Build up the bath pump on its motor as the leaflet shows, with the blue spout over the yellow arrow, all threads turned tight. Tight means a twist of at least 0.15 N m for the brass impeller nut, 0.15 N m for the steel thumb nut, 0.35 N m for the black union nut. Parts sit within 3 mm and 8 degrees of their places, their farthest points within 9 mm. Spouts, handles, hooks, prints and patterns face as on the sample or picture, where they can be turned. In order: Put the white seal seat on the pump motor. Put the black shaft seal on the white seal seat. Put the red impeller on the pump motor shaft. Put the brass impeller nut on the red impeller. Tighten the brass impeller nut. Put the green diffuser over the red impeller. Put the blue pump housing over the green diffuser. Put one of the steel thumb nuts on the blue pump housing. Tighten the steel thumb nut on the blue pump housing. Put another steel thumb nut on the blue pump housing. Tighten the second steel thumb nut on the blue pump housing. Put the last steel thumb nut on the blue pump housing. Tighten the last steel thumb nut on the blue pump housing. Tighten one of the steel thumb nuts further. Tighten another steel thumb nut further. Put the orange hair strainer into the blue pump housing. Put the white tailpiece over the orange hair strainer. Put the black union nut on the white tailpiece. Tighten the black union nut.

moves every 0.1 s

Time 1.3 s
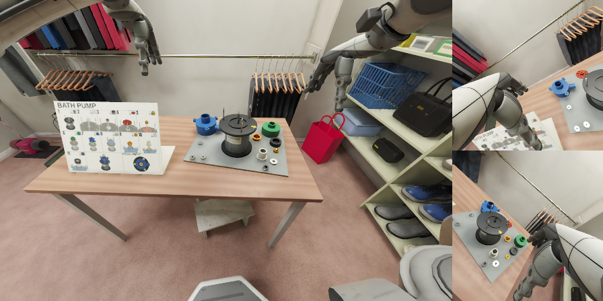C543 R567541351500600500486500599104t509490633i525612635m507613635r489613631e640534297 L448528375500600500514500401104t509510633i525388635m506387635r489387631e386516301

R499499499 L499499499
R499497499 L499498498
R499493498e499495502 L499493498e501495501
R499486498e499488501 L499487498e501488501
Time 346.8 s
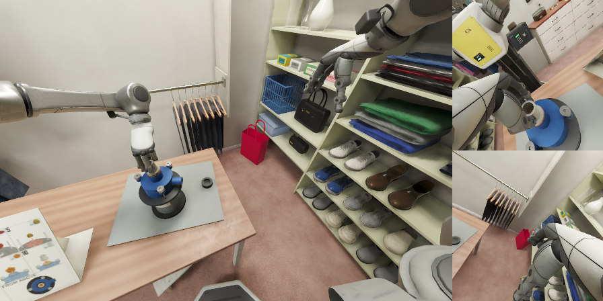C543 R567542351500600500486500599104t509490633i525612635m507613635r489613631e640534297 L432601342499600500466500594027t515471633i527428635m506428635r489453560e383526302

Lt501484496
Lt501484496
Lt501484496
L501504500501505500500t501484496
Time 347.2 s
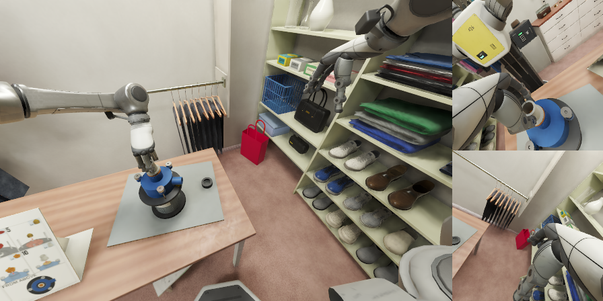C543 R567542351500600500486500599104t509490633i525612635m507613635r489613631e640534297 L432601342499600499463500593027t515471633i527428635m506428635r489453560e382526302

L501504500501513500500t501484496
L501504500500518500500t501484496i498511497
L502504500500520500500t501484496
L502504500500521501500t501484496i498511497
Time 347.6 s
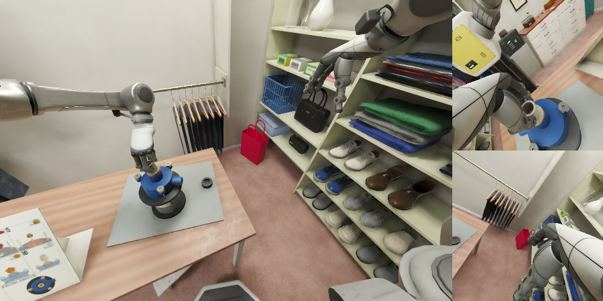C543 R567542351500600500486500599104t509490633i525612635m507613635r489613631e640534296 L432601343500600500484500599027t515471633i526428635m506428635r489453560e385526304

L502503499500522501500t501484496
L500500498500522501500t501483496
L499500498500521500500t501483496
L499500498500521500500t501483495
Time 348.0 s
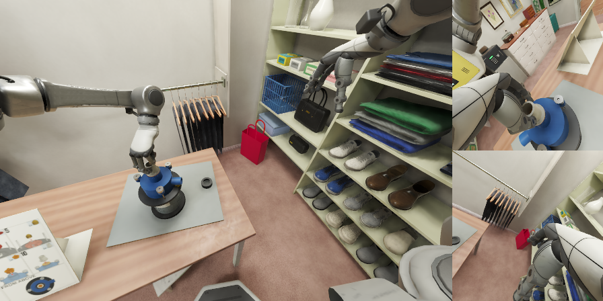C543 R567542350500600500486500599104t509490633i525612635m507613635r489613631e640534296 L432602342499600500514500599027t515472634i526429635m506428635r489453560e389525306

L499501499500521500500t501483495
L500501499500517500500t501483495
L500500499500509500500t501483496
Lt501483496
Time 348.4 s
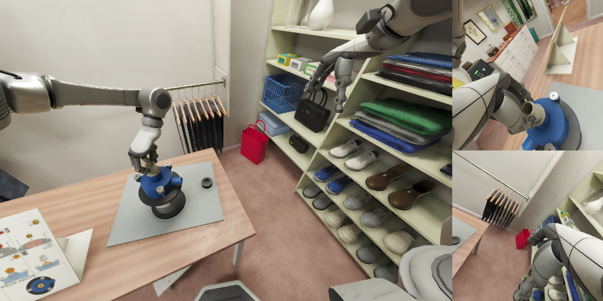C543 R567542350500600500486500599104t509490633i525612635m507613635r489613631e640534296 L432602342499600500536500593027t515472634i526429635m506428635r489453560e392524308

Lt500483496
Lt500483495
Lt500491498i499505499m500504499
Lt500499500i500499500m500500501
Lt500501500m500499500
Li500499500
Lt500501500i500499500m500499499
Li500499500m500499500
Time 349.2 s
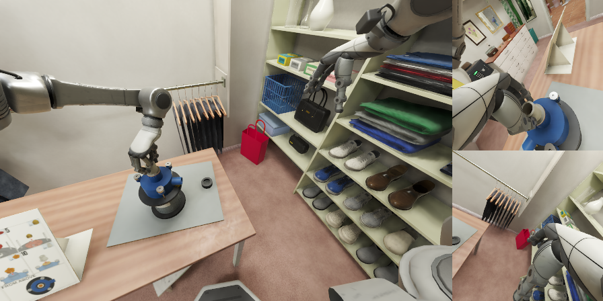C543 R567542350500600500486500599104t509490633i525612635m507613635r489613631e640534296 L432602342499600500536500593031t515474634i526427635m506427636r489453560e392524308

Lt499505500i500495500m500494500
Lt499509500i500491500m500490500r500502505
Lt498511500i499488500m500488500
Lt498511500i499488500m501489500r500501506
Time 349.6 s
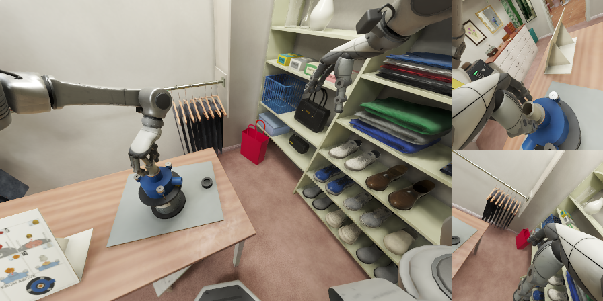C543 R567542350500600500486500599104t509490633i525612635m507613635r489613631e640534296 L432602342499600500536500593048t513482634i526419635m506417636r489455564e392524308

Lt498510500i499489500m501490500r500501506
Lt499506500r500501505
L499500499i500496500r500502504
Lr500501502
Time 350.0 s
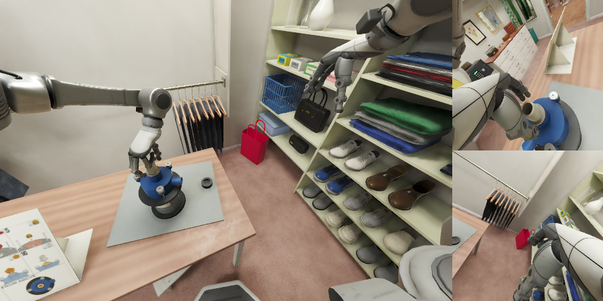C543 R567542350500600500486500599104t509490633i525612635m507613635r489613631e640534296 L432602342499600500536500593067t512491634i525408635m507408636r489456570e392524308

hold
hold
L500492499
L501480500e504489499
L511475506500503500500e515484504
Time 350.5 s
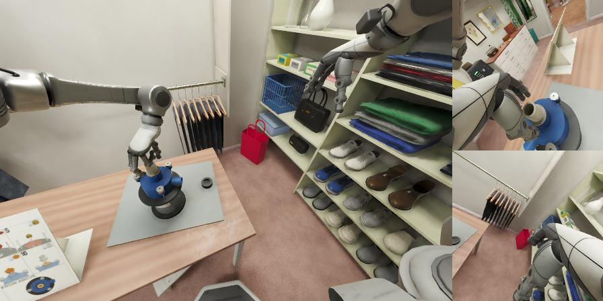C543 R567542350500600500486500599104t509490633i525612635m507613635r489613631e640534296 L433599343499600501536500593067t512491634i525408635m507407636r489457571e392522307

L528479515500507500500e535484515
L542487523500512500500e550489523
L549494527500516500500e561490525
L550500528500518500500e563497523
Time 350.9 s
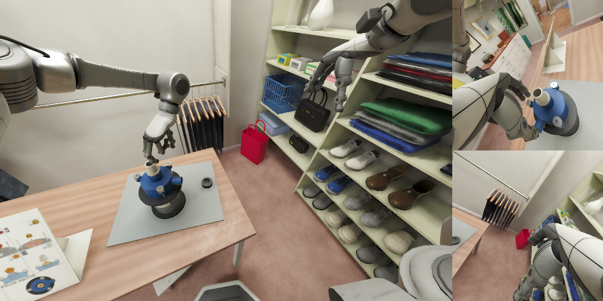C543 R567542350500600500486500599104t509490633i525612635m507613635r489613631e640534296 L447593351499600500550501587067t512491634i525408635m507407636r489457571e410516315

L549504528501519500500
L545513526501520499500
L539525523501520499500
L531539517501520499500
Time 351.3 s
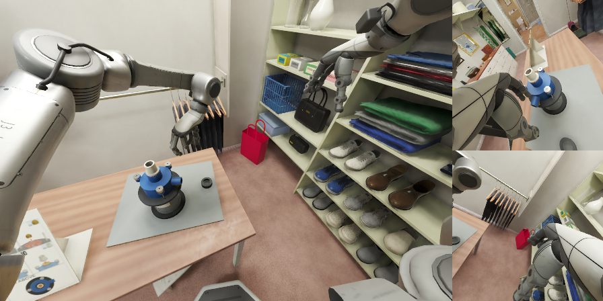C543 R567542350500600500486500599104t509490633i525612635m507613635r489613631e640534296 L466598363500600499571501570067t512491634i525408635m507407636r489457571e432521322

L520549511501520500500
L511555506501520500500
L506558503501519500500
L504558502501519499500
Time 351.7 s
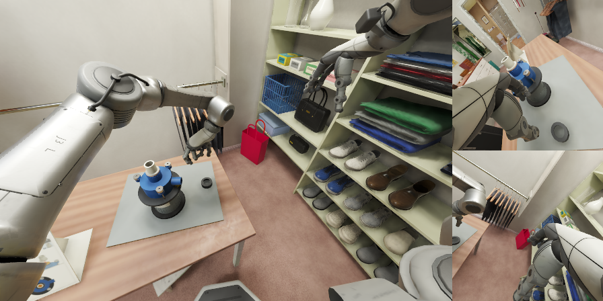C543 R567542350500600500486500599104t509490633i525612635m507613635r489613631e639534296 L473620367499600499588501548067t512491634i525408635m507407636r489457571e442533325

L504558502501518499500
L504558502501514499500
L504556501501507500500
L503550501
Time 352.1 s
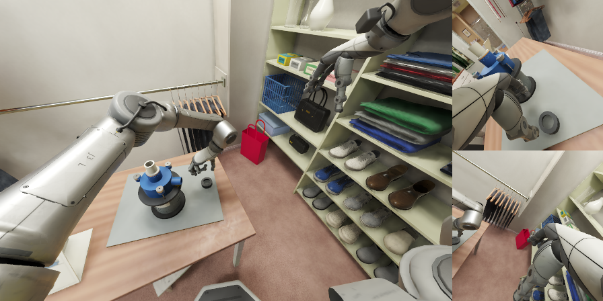C543 R567542350500600500486500599104t509490633i525612635m507613635r489613631e640534296 L475643368500600499595500530067t512491634i525407635m507407636r489457571e448548326

L502540500
L500526500
hold
L499502498
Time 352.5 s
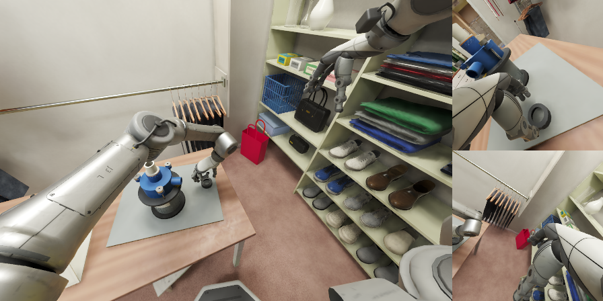C543 R567542350500600500486500599104t509490633i525612635m507613635r489613631e639534296 L476655369500600500595500530067t512491634i525407635m507407636r489457571e452558325

hold
hold
L499510499
L499520500
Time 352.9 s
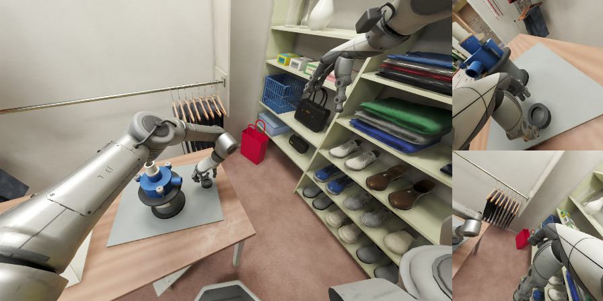C543 R567542350500600500486500599104t509490633i525612635m507613635r489613631e640534296 L476656369500600500595500530067t512491634i525407635m507407636r489457571e452559325

L499525499
L499522499
L499514499
hold
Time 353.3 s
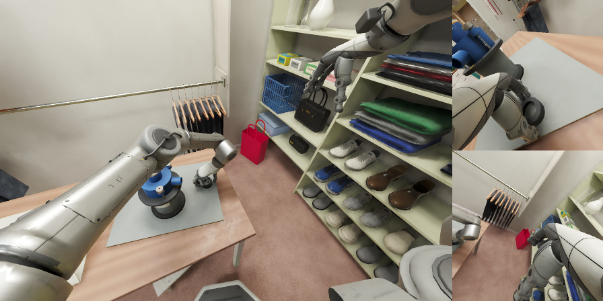C543 R567542350500600500486500599104t509490633i525612635m507613635r489613631e639534296 L476665369500600500595500530067t512491634i525407635m507407636r489457571e455567323

hold
hold
Lt500498500i500502500m500502500
Lt501495500i500505500m500505500
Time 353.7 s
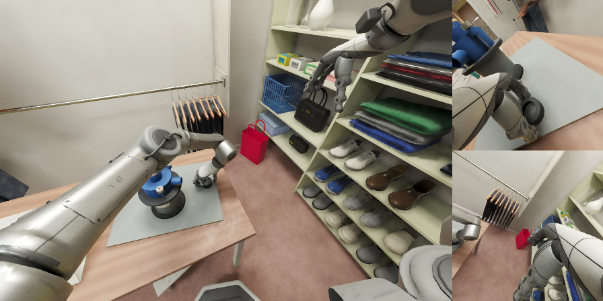C543 R567542350500600500486500599104t509490633i525612635m507613635r489613631e639534296 L476666369500600500595500530066t512490634i525408635m507408636r489457571e455567323

Lt501491500i500509500m500509500
Lt501495500i500506500m500506500
Lt500495500i500502500m500502499
Lt501488499i500504500m500504499r500500497
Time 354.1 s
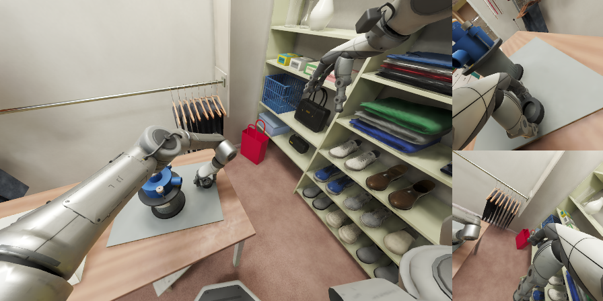C543 R567542350500600500486500599104t509490633i525612635m507613635r489613631e639534296 L476665369500600500595500530055t513485634i525414635m507414635r489457571e455567323

Lt501481497i499507499m500508498
Lt501482497i499508499r500500497
Lt501482497i499511499m499511498r500500497
Lt501482498m499512498r500500497
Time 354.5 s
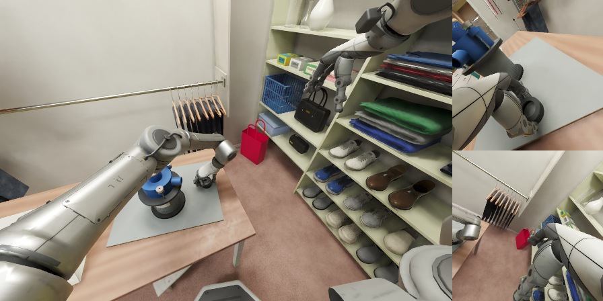C543 R567542350500600500486500599104t509490633i525612635m507613635r489613631e639534296 L476665369500600500595500530052t513482634i525414635m507414635r489457568e455567323

Lt501482497r500500497
Lt501482497m500510498r500499497
Lt501481497r500499497
L499497498t501480497r500499497
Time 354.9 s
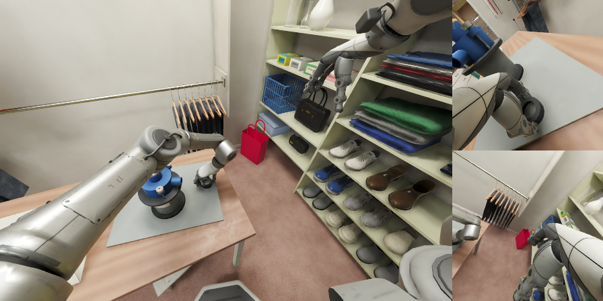C543 R567542350500600500486500599104t509490633i525612635m507613635r489613631e639534296 L476665369500600500595500530052t513483634i526416636m507415635r489456563e455567323

L499486498t501481497
L499473499t501481497r500499498
L499458499t501481497
L498449498t501481497r500498499
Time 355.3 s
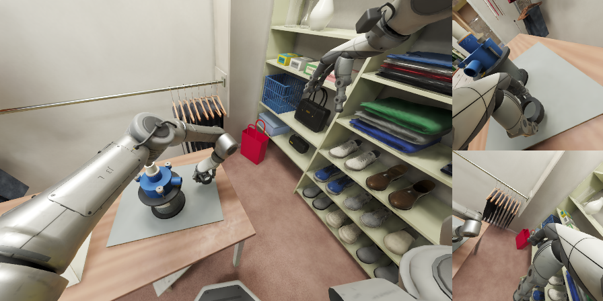C543 R567542350500600500486500599104t509490633i525612635m507613635r489613631e640534296 L476653369500600501595500530052t513483634i526416636m507415635r489455561e452559325

L496446497500496500500t501481497
L495450496500491500500t500481497
L495461496499486500500t500481497
L496471498499482500500t500481497
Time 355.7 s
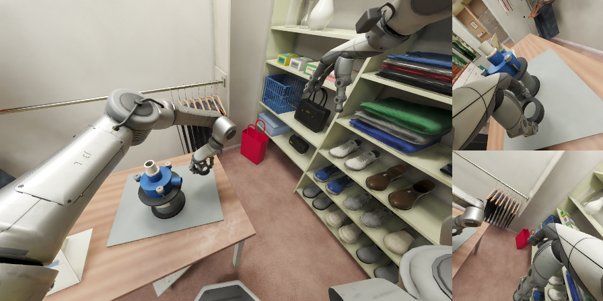C543 R567542350500600500486500599104t509490633i525612635m507613635r489613631e640534296 L475635368500600501590500543052t513483634i526416636m507415635r489453561e446545326

L496479498499480500500t500481497
L497482498500480500500t500481497
L497483497500480500500t500481497
L497483497500480500500t500481497
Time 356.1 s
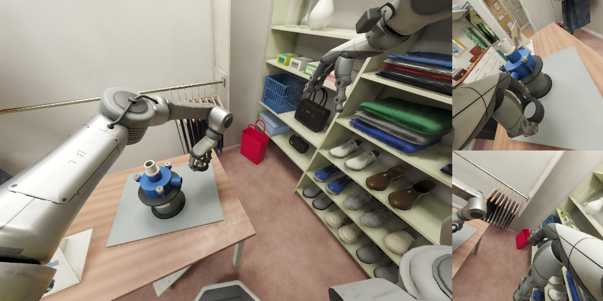C543 R567542350500600500486500599104t509490633i525612635m507613635r489613631e640534296 L474627367500600500574500567052t513483634i526416636m507415635r489453561e444544326

L497483497500480499500t500481497
L497483497500480499500t500481497
L496483498500480500500t500481497
L497482498499480500500t500481497
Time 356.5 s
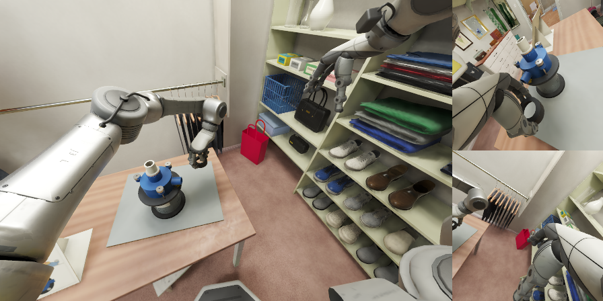C543 R567542350500600500486500599104t509490633i525612635m507613635r489613631e640534296 L473621367500600500552500586052t513483634i526416636m507415635r489453561e440543326

L497482497500481500500t500481497
L497482497500481500500t500481497
L497483497500481499500t500481497
L497483497500480499500t500481497
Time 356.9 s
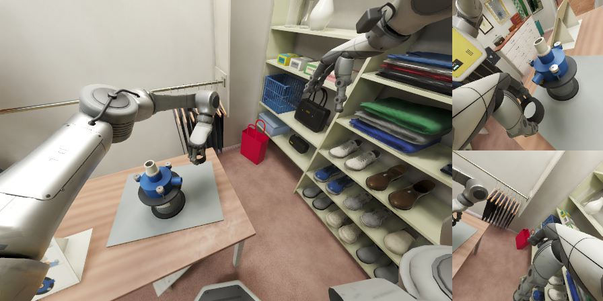C543 R567542350500600500486500599104t509490633i525612635m507613635r489613631e640534296 L472614367500600500526500597052t513483634i526416636m507415635r489453561e435542326

L497483497500480500500t500481497
L497482498500480500500t500481497
L497483497500481500500t500481497
L497482497500480499500t500481497
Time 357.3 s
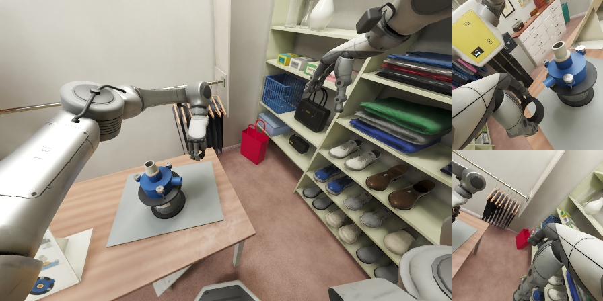C543 R567542350500600500486500599104t509490633i525612635m507613635r489613631e640534296 L472607366500600501501499600052t513483634i526416636m507415635r489453561e429540325

L497483497500480499500t500481496e485495497
L496483497500480499500t499481496e485493497
L496483496500481500500t499481496
L495483495499481500500t499481497
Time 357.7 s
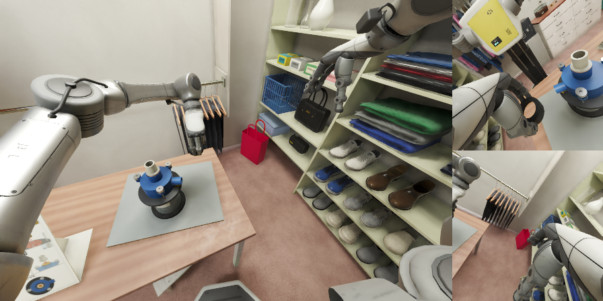C543 R567542350500600500486500599104t509490633i525612635m507613635r489613631e640534296 L471600365499600501470499595052t513483634i526416636m507415635r489453561e421536323

L493484494500480499500t499481497
L491485494500480499500t499481497
L489486493500480499500t499481497
L488488492500480499500t499481497
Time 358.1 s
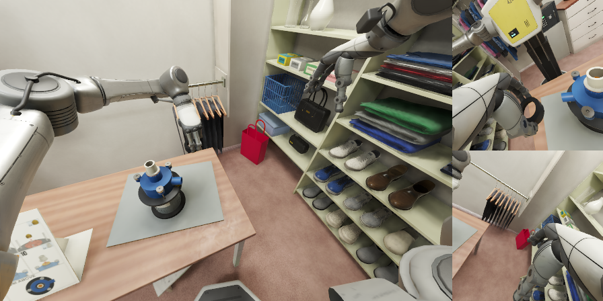C543 R567542350500600500486500599104t509490633i525612635m507613635r489613631e640534296 L467594363500600500444500583052t513483634i526416636m507415635r489453561e410533319

L487490491500480500500t499481497
L487492490500481500500t499481497
L486493490500481499500t499481497
L485495490500481499500t499481497
